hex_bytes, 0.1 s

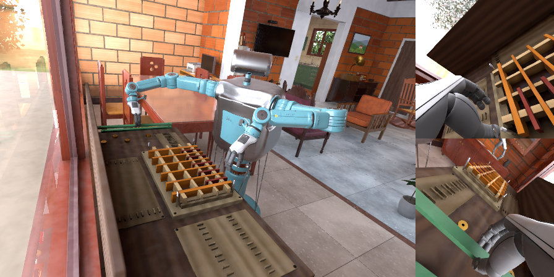R -374 543 1331, 0 100 0, 42 0 -91, 19, tips 15 29 124, 24 62 125, 7 63 125. L 165 454 796, 0 100 0, 67 0 74, 40, tips 15 -19 124, 23 -74 125, 6 -74 125. Base. Camera 586, 5 40 92, 99 -13 0

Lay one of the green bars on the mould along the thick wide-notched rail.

8168FE7637F67F78ACF4F80080080080080080080080080080080080080080080095F800800800800800800800800800800800800
